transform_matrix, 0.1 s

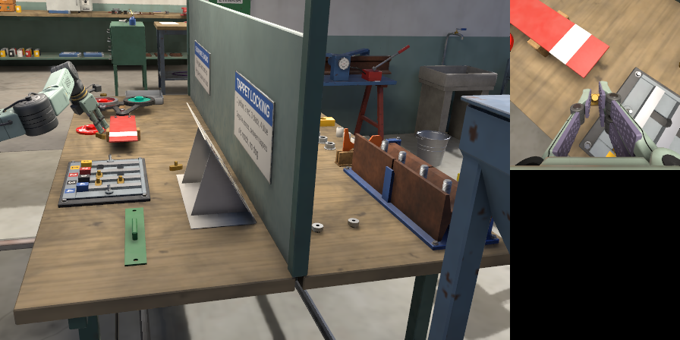R 717 431 134, 39 34 -85, 61 -79 -3, 11. Base. Camera 827 -1459 675, 23 90 -36, 97 -24 3
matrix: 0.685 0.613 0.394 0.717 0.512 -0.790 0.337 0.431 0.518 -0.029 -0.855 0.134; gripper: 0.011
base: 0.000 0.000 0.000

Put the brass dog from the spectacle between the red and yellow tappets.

matrix: 0.778 0.396 0.488 0.740 0.319 -0.918 0.237 0.374 0.541 -0.029 -0.840 0.135; gripper: 0.000
